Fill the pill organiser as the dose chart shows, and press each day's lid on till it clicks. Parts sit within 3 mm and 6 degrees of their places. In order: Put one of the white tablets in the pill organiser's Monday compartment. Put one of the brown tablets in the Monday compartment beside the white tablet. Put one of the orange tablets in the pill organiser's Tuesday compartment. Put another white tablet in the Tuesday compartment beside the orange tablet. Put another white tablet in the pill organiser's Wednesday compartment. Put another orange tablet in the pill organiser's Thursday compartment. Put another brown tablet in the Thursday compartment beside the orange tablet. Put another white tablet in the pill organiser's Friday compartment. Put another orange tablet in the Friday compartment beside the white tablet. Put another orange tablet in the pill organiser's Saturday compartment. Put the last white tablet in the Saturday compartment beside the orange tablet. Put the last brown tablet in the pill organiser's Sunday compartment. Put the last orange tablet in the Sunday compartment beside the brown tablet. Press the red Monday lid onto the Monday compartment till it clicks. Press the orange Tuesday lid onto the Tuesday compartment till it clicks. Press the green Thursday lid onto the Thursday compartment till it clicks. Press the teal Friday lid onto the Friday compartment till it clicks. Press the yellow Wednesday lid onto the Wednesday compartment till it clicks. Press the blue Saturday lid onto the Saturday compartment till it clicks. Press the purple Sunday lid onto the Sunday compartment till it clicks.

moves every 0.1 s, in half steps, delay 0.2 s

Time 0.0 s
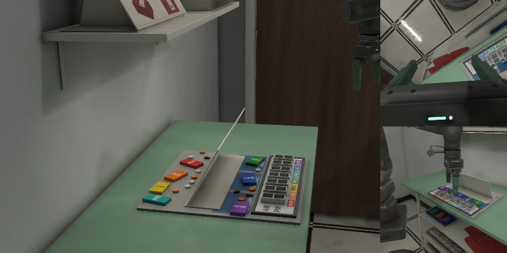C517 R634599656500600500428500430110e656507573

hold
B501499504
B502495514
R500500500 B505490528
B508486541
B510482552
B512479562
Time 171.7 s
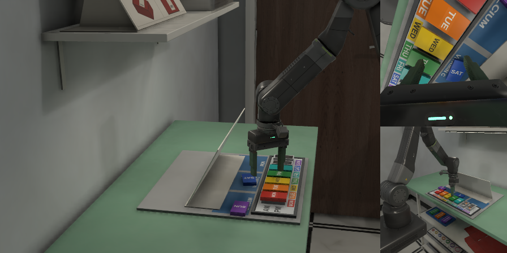C517 R553652614499600502408500461079e605520590

R479504518502436502500
R477506518502436502500
R479508518502438504500
R479508518500440504500
R481508516500444502500
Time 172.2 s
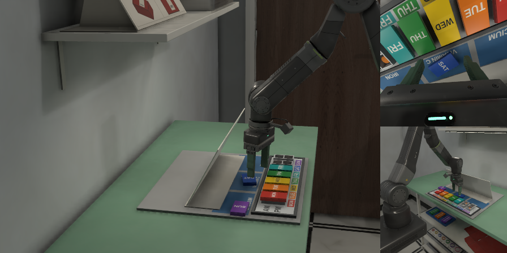C517 R546653619496600503447500415079e601523593

R487508511502456502500
R491508507502470502500
R496504504500484500500
R498504502500492500500
hold
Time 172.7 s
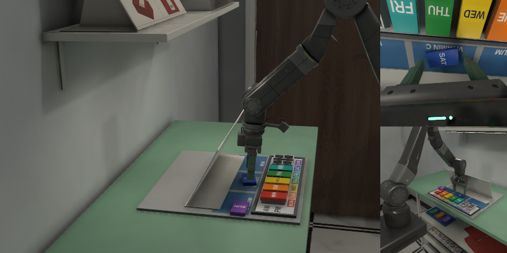C517 R541656623493600501496500400079e598526596

hold
R502498500
hold
R502500500
R502510500
R502520500
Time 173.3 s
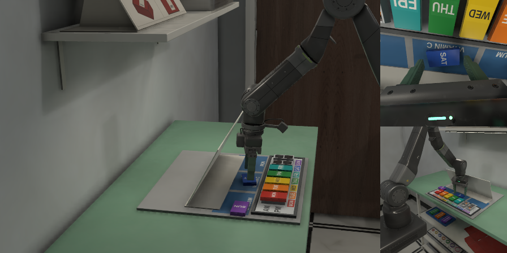C517 R541657623493600500499500400079e597526596

R500520500
R500516500
R502510500
R502506500500498500481
hold
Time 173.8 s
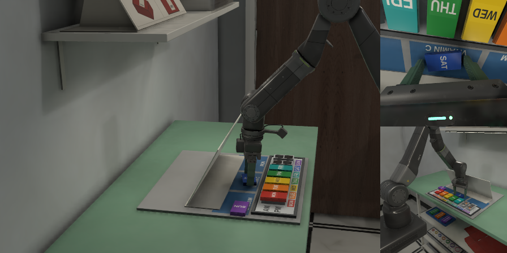C517 R540661623493600500499500400079e594528597

hold
hold
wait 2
R502496500
R502486500
R502476500500502500500
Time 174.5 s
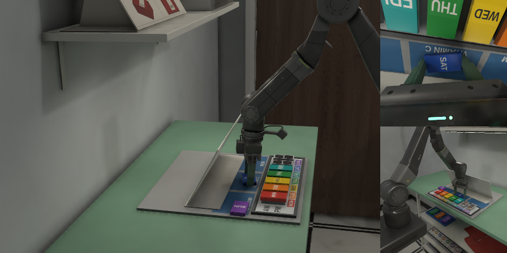C517 R540662624493600500500500400069e593529597

R506474501500508500500
R510478505500516500500
R519480514500530500500
R528480520500544500500
R532480523500556500500
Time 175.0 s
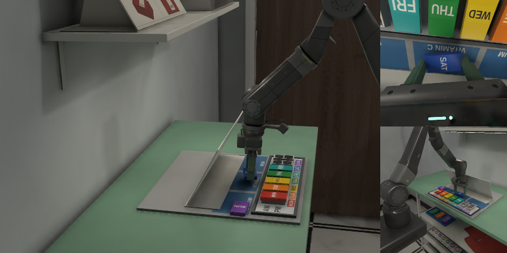C517 R541657624493600501494500400069e597526596

R534482527500562500500
R537486529500564500500
R537486529500564500500
R538490527500564500500
R538494527500564500500
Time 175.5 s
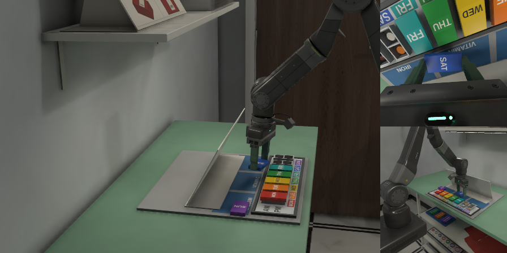C517 R550652631494600504445500416069e604522598

R536496527502564500500
R536498527502564500500
R536500527500564500500
R536504527500564500500
R534506527500560500500
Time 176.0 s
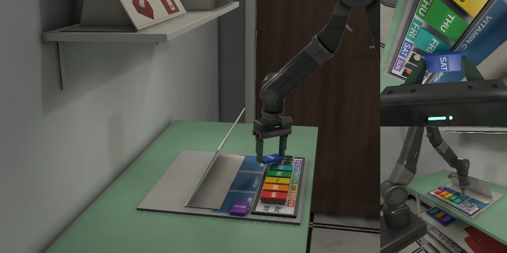C517 R559651639498600507407500463069e608520601

R532508523500554500500
R526510518500542500500
R517512513502530500500
R511510507502518500500
R506506501500508500500
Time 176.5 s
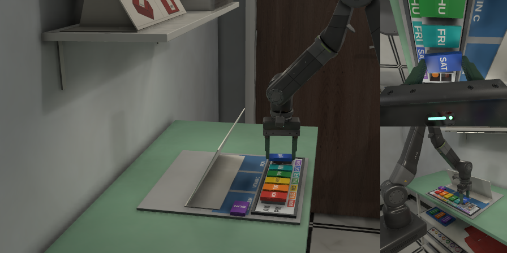C517 R568653646501600507401500514069e609520606

R504502500
hold
hold
R502500498
R502502496
R502504496
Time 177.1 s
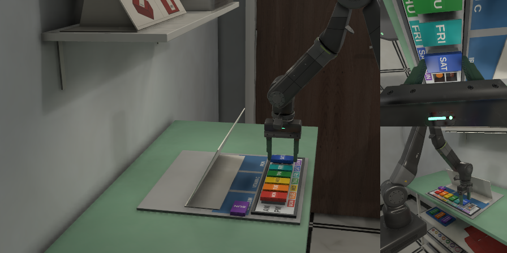C517 R569655647502600507403500523069e608521607

R502506498
R502506500500502502500
R500506500
R500504500500500500500
hold
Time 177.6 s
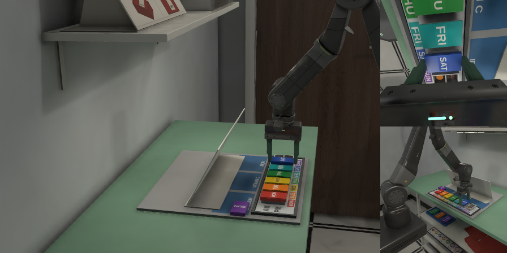C517 R569656646501600507403500524069e608522607

hold
R504506498
R504514498
R502516500
R502518500
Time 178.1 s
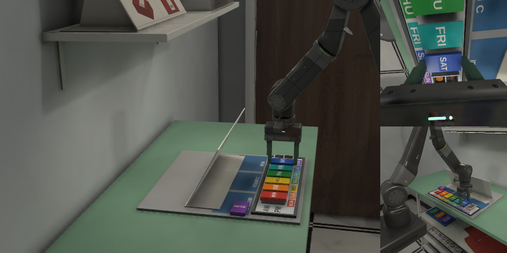C517 R569658646501600507403500524069e607522607

hold
hold
R502510498
R502502498500500500510
R502500498
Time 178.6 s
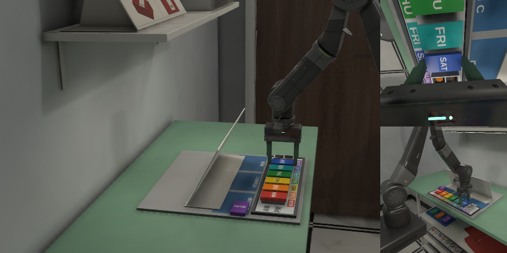C517 R569658646502600507403500524069e606523608

hold
hold
hold
hold
hold
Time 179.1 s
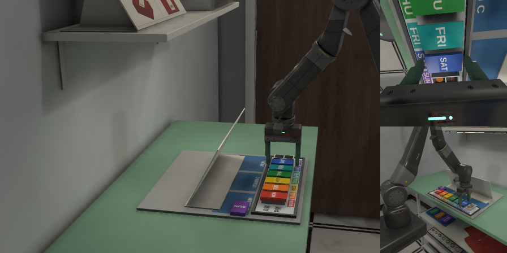C517 R569658646502600507403500524079e606523608

hold
R502482500
R500466498
R495470488500494500500
R488484473500484500500
R476492450498468500500
R462494427498456500500
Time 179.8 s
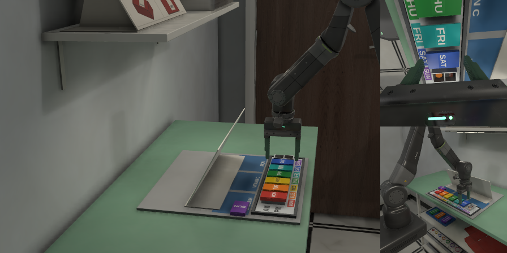C517 R568653645501600507402500520079e609520605

R452496408498446500500
R447496398496438500500
R445498396496436500500
R445500398496436500500
R445502396496436498500
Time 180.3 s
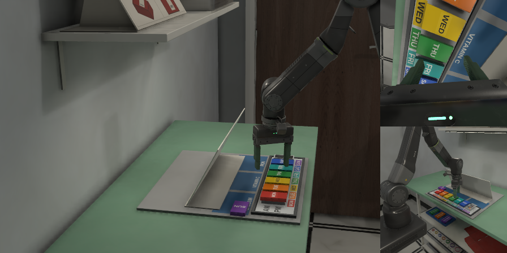C517 R556652622499600505404500473079e607520595

R445506396498436498500
R443508396498436498500
R445508398496438498500
R450508404496442498500
R454510412498446498500
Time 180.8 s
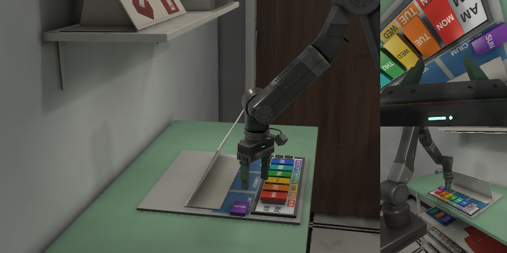C517 R542653597499600503432501426079e601523581

R464510431498456500500
R474510454498470500500
R486506475498484500500
R495504488498492500500
R500500496
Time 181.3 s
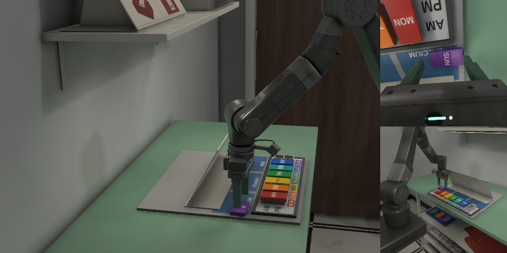C517 R531656575500600500472500404079e594529571

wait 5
R502498502
hold
hold
hold
R500510502
R500520502500498500500
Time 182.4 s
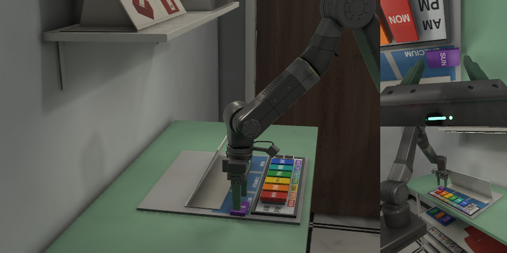C517 R530657574500600500474500403079e593530570

R502520502
R504516502
R502510502
R500504500500500500481
R502500500
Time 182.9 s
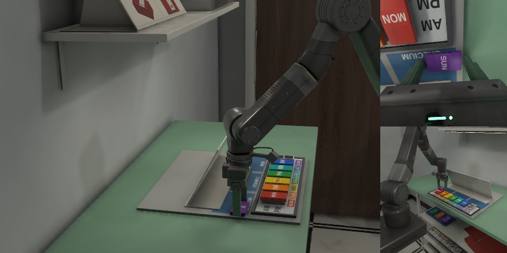C517 R530661574500600500475500403079e590532570

hold
hold
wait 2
R502496502
R502486502
R502476504
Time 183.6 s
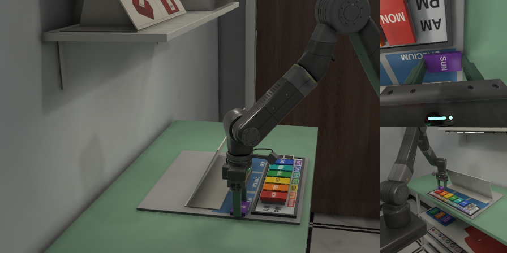C517 R530662574500600500475500403069e590532570

R507470511500506500500
R514472527500514500500
R529474552500528500500
R539474575500540500500
R548474592500548500500
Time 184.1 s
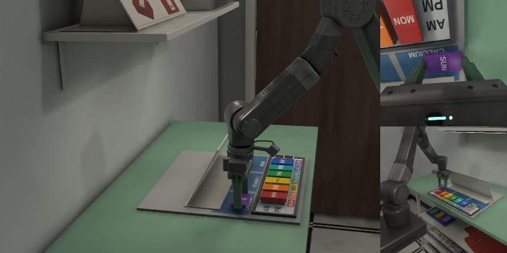C517 R531656577500600500470500404069e593529572

R553478602502552500500
R555480606502554500500
R555484604502556500500
R555488604500556500500
R553492604500554500500
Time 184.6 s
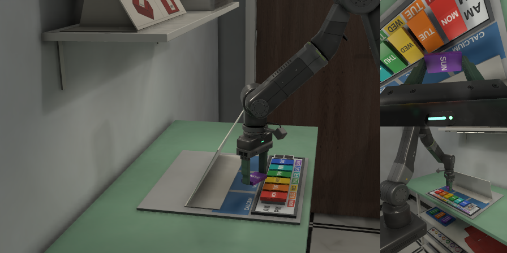C517 R544650602500600500432500427069e602522585

R555496606502554500500
R555500606502554500500
R553504604500556500500
R553508602500556498500
R551512598502552498500
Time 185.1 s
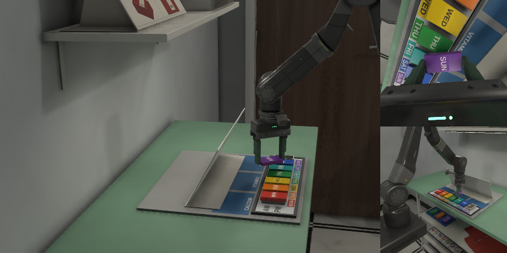C517 R556649628500600500406500466069e609519599

R546514590502546500500
R536516569502536500500
R526518548502526500500
R516514525502514500500
R509510511500506500500
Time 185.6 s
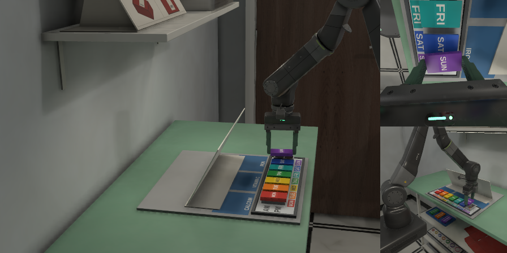C517 R570652656500600499401500516069e610522613

R504504504500502500500
hold
hold
hold
hold
R500498496
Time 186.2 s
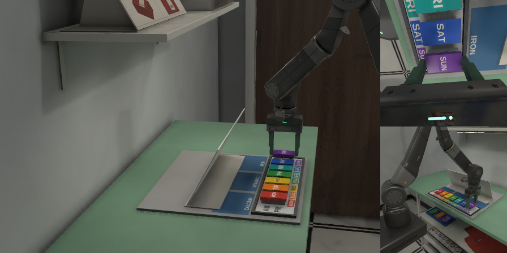C517 R572655660500600500403500523069e609523616

R499498494
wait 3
R502500500
R504502500
R504504498
R502504498
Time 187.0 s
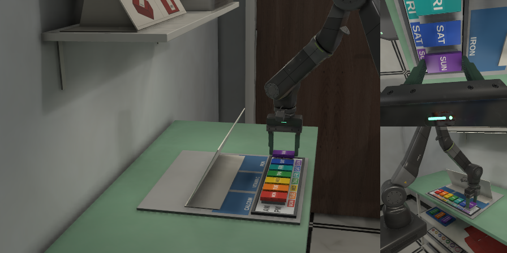C517 R572655659500600500403500523069e609523616

R500506498
R502506498
R502504498
hold
hold
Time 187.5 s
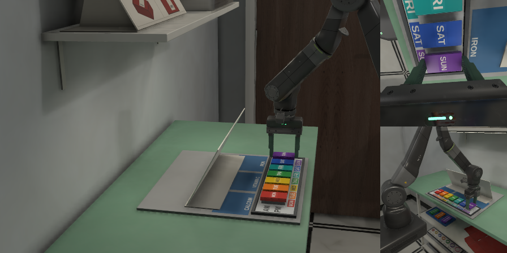C517 R572657659500600500403500523069e608524616

hold
R502506500
R502514500
R502516498
R502520498
hold
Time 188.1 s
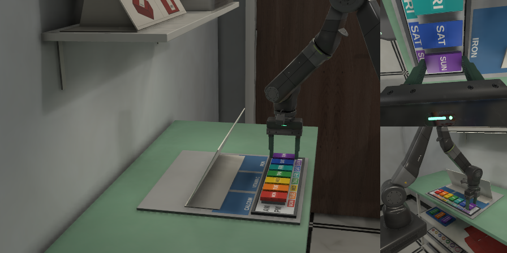C517 R572658659500600500403500523069e608525617

hold
R502510500
R502504500500500500510
R502502500
hold
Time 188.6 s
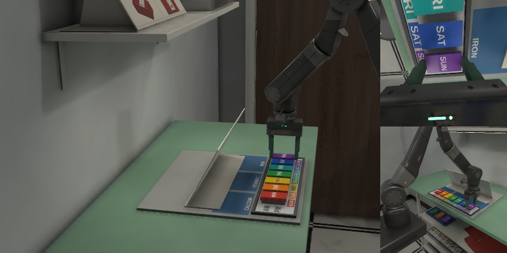C517 R572658659500600500403500523069e608525617

hold
R502498498
hold
hold
hold
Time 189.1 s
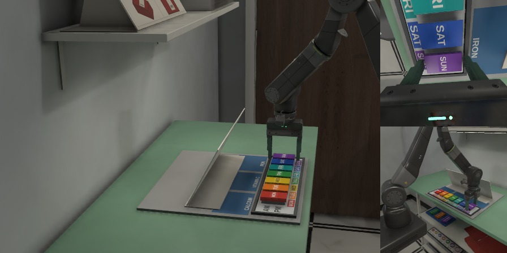C517 R572658659500600500403500523079e607525617

R502484498
R502466498
R505456494500494500500
R509452489500484500500
R514440479500470500500
R521426468500458500500
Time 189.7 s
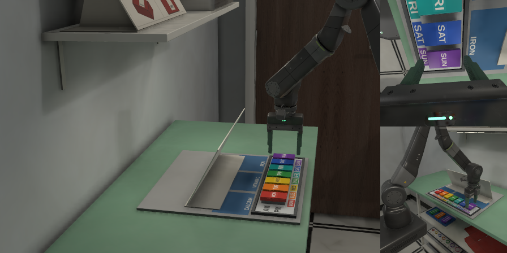C517 R572654659500600500403500523079e611522614

R527418460500448500500
R530420457500442500500
R528430457500444500500
R527442462500448500500
R520464470500460498500
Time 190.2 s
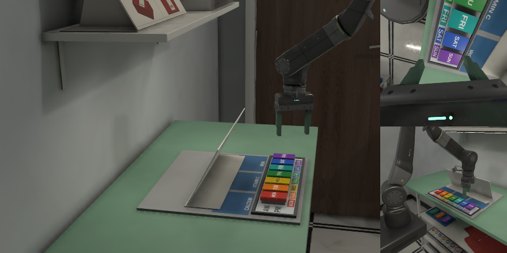C517 R578633650500600500402500480079e628512602

R514484481500472498500
R507496489500484500500
R503500494500492500500
hold
hold
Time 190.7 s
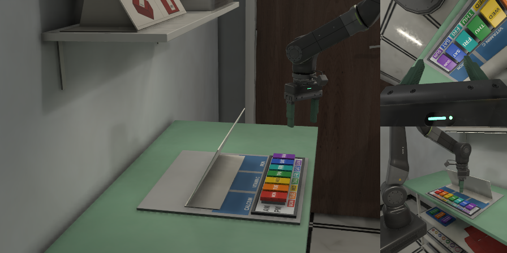C517 R583624644500600500414500449079e638509595

hold
hold
hold
R502500500
hold
R500500500
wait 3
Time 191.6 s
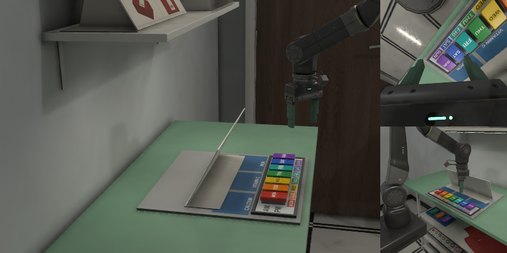C517 R583625643500600500415500448079e638509595

hold
hold
hold
hold
hold
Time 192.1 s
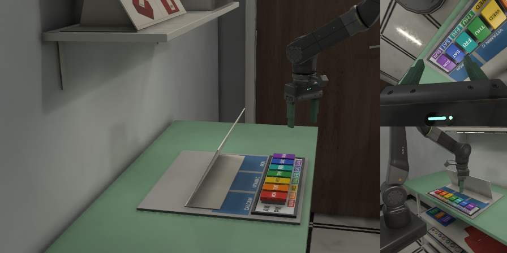C517 R583625643500600500415500448079e638509595

hold
hold
hold
hold
hold
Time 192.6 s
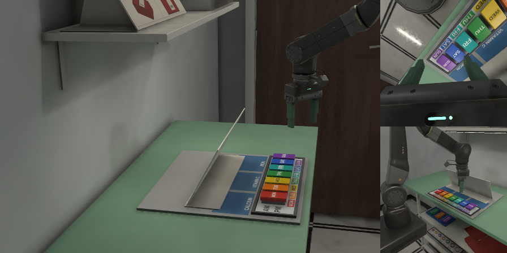C517 R583625643500600500415500448079e638509595

done
